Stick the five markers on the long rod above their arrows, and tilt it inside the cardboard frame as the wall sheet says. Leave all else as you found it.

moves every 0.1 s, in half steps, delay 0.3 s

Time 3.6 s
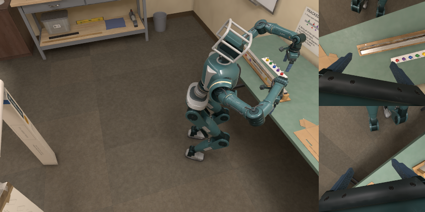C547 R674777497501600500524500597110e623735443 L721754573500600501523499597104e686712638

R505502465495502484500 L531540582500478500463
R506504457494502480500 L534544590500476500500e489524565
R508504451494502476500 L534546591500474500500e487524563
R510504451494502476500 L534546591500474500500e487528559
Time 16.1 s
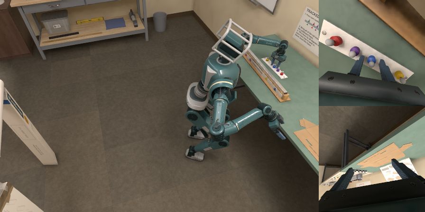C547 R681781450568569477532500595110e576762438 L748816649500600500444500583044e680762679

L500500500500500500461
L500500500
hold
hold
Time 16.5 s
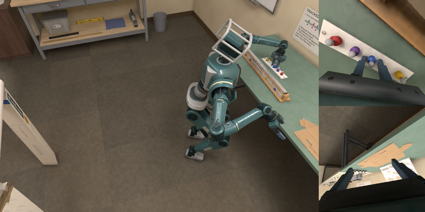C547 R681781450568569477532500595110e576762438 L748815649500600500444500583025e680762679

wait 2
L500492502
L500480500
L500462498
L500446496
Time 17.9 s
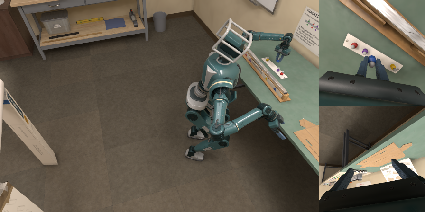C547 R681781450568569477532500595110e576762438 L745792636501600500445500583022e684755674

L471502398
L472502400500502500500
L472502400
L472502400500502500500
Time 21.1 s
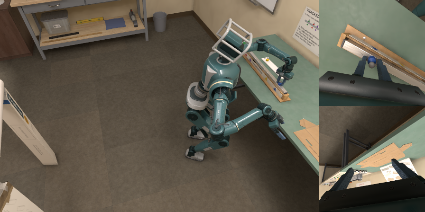C547 R681781450568570477532500595110e576762438 L728801576500600500449500586040e700756645

L500494500
L500484500
L500466502
L500448504
L509450513
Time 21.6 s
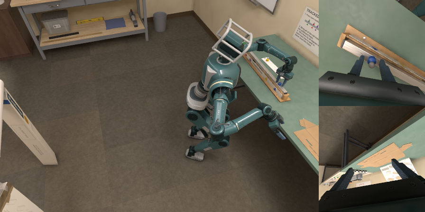C547 R681780450568569477532500595110e576762438 L728800576500600500449500586044e700755645

L519470533
L531494554500498500500
L542516571500496500500
L547530580500496500500
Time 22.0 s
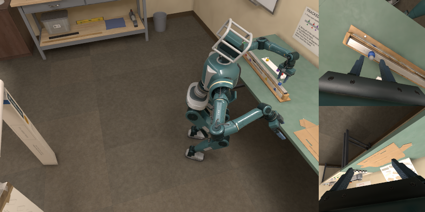C547 R681781450568569477532500595110e576762438 L729790578500600500449500586044e699752646

L549532582
L549532582500496500500
L549532584
L547532582502496500500
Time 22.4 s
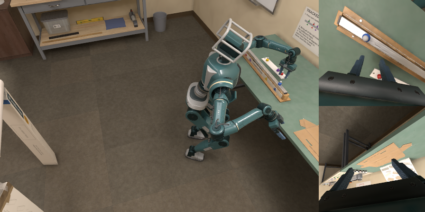C547 R681781450568569477532500595110e576762438 L738794594500600500447500585044e696755656

L544530575
L538524565
L531518554500498498500
L521514538
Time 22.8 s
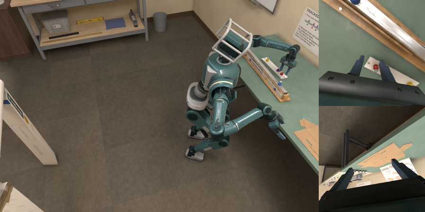C547 R681780450568569477532500595110e576762438 L749801612500600500445500584044e693757661

L514510523500498500500
L507504511
L504502504
L502500502
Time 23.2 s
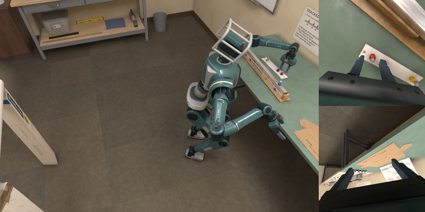C547 R681780450568569477532500595110e576762438 L755805623500600500444500583044e692759663

hold
hold
L500512500
L500526502
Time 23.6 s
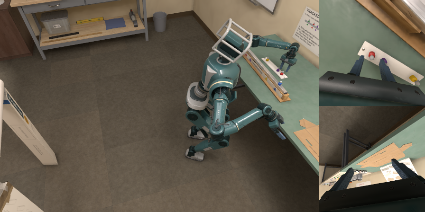C547 R681781450568569477532500595110e576762438 L755805624500600500444500583044e692759663

L500538502
L500542500
L500534500
L500522500
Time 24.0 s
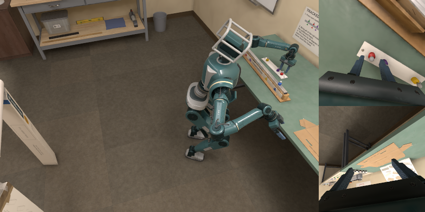C547 R681781450568569477532500595110e576762438 L755810624500600500444500583044e692761663

hold
hold
L500500500500500500460
L500500500500500500460
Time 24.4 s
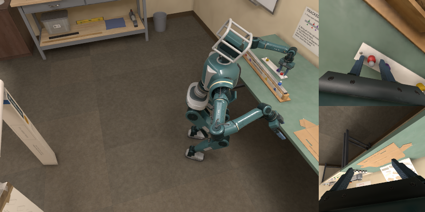C547 R681780450568569477532500595110e576762438 L755815624500600500444500583044e692763663

L500500500500500500460
L500500500500500500466
hold
hold
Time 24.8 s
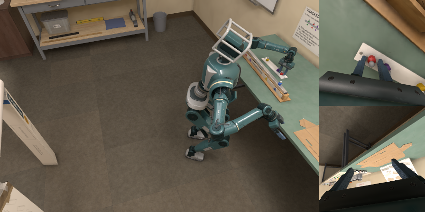C547 R681781450568569477532500595110e576762438 L755815624500600500444500583025e692763663

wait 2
L500500500
hold
L500492498
L500480500
L500462500
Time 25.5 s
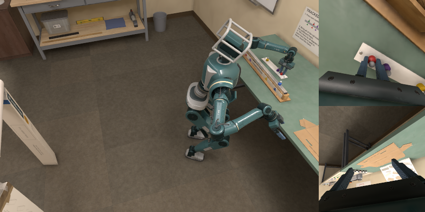C547 R681781450568569477532500595110e576762438 L755815624500600500444500583022e692763663

L498446502
L493428509
L484418519e487462517
L467432543500502500500
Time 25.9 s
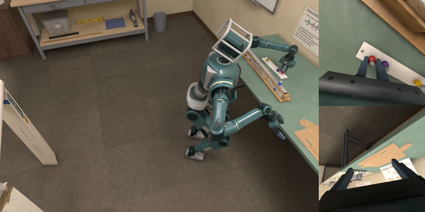C547 R681781450568569477532500595110e576762438 L755808624500600500444500583022e692760663

L453452562
L444476575500502502500
L440492579
L439500583502502500500
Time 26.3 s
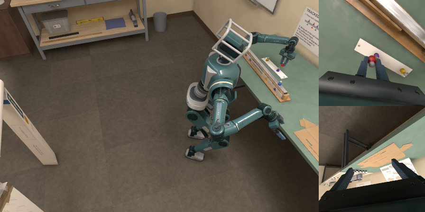C547 R681781450568569477532500595110e576762438 L749793633500600500445500583022e686754672

L437502584
L437502584500502502500
L439502583500502502500
L439502581500502500500
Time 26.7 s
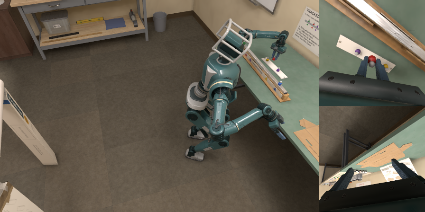C547 R681780450568569477532500595110e576762438 L735792650501600500446500584022e672756686

L437502582500502500500
L437502584
L437502584500502502500
L442502577
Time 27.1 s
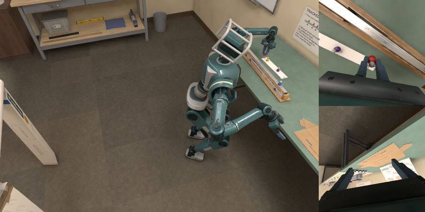C547 R681781450568569477532500595110e576762438 L721793668500600500447500585022e654758696

L446502571502502500500
L455500560502502500500
L466500545
L478500530e476508504
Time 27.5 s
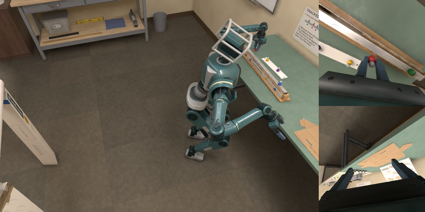C547 R681781450568569477532500595110e576762438 L708793685500600500448500586022e637759701

L487500517e490506503
L495500508e496502502
Le496500500
L500500500
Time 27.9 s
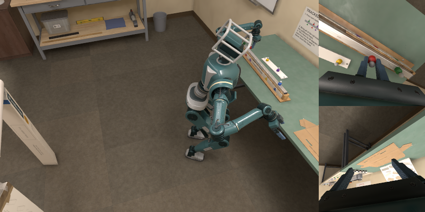C547 R681781450568570477532500595110e576763438 L702793692500600500449500586022e631760701

hold
hold
L500512500500500500508
L500524500
L498528500
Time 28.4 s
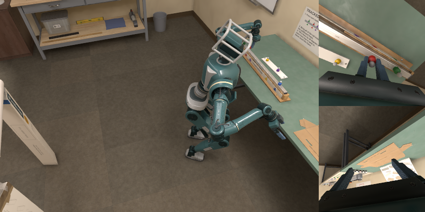C547 R681781450568569477532500595110e576762438 L702793693500600500449500586022e631760701

L500524500500500500508
L500520500
L500516500
L500508500
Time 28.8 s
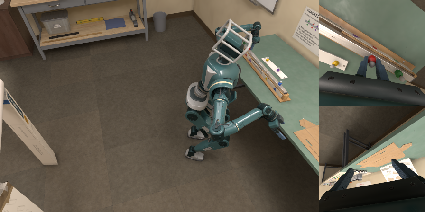C547 R681781450568569477532500595110e576762438 L702798693500600500449500586023e630760701

L500506500
hold
hold
L500506500500502500521
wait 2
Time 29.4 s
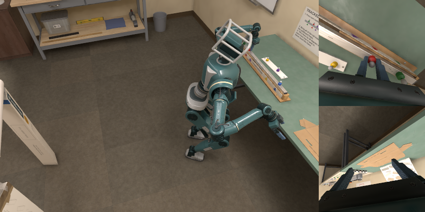C547 R681781450568569477532500595110e576762438 L702800693500600500449500586023e629760701

hold
hold
hold
L500494500
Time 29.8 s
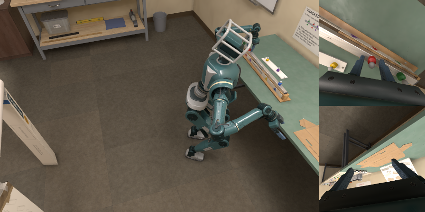C547 R681781450568569477532500595110e576762438 L702801693500600500449500586044e629760701

L500482500
L502466500
L504450498
L515452491500498500500
L533474483
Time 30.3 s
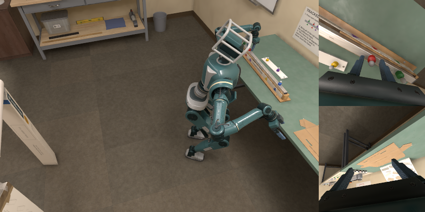C547 R681780450568569477532500595110e576762438 L702797693500600500449500586044e630759701

L554500475500498500500
L572524468500496500500
L583536461500496500500
L587540459500496500500
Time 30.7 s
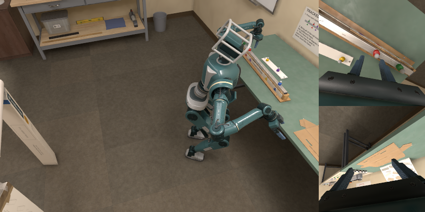C547 R681780450568569477532500595110e576762438 L709791689500600500448500586044e639759700

L583538459e576496470
Re498494498 L579536461500498500500e570494470
L568532468500496498500
L556526475
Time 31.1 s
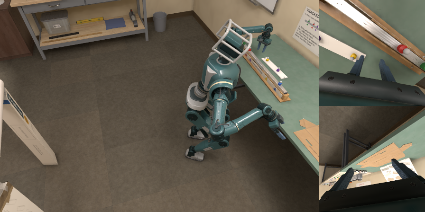C547 R681780450568569477532500595110e576762438 L727799681499600500446499584044e656758695

L541518483
L525510488
L511506493500498500500
L504502498
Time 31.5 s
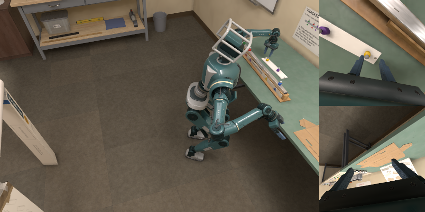C547 R681781450568569477532500595110e576762438 L740805675500600500444500583044e667758689

L502500500
hold
hold
L500512500
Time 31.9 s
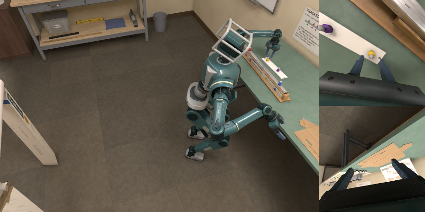C547 R681781450568569477532500595110e576762438 L741805674500600500444500583044e669759688

L500528498
L500540498
L500542500
L500532500
L500520500
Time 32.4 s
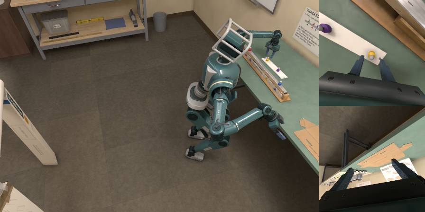C547 R681780450568569477532500595110e576762438 L741809674500600500444500583044e668760688

hold
L500504500
L500500500500500500460
L500500500500500500460
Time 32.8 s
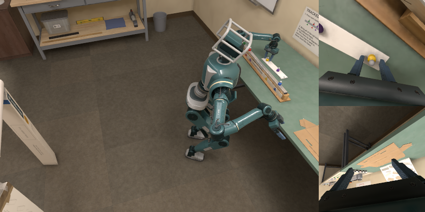C547 R681781450568569477532500595110e576762438 L741815674500600500444500583044e668761689

L500500500500500500460
L500500500500500500466
hold
hold
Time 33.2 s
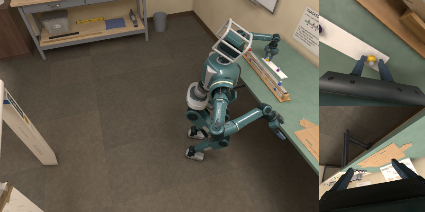C547 R681781450568569477532500595110e576762438 L741815674500600500444500583030e668761689

hold
L498500502500500500500
hold
hold
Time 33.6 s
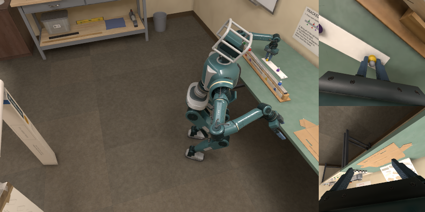C547 R681781450568569477532500595110e576762438 L741815674500600500444500583022e668761689

L500490498
L500478498
L500458500
L500440498
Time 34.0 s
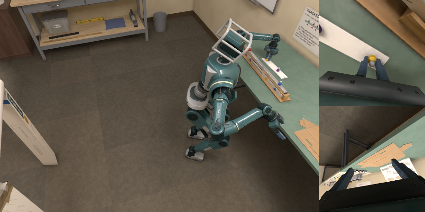C547 R681781450568569477532500595110e576762438 L741815674500600500444500583022e668761689

L495424484
L489418467500502500500
L481434439e507480493
L473458416500502502500e507482493
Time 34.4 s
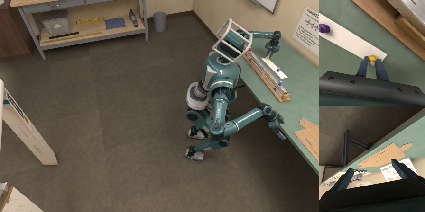C547 R681780450568569477532500595110e576762438 L741805674500600500444500583022e668758688

L470482404500502502500e513496491
L469496396e515500489
L469504396498504500500
L467504394
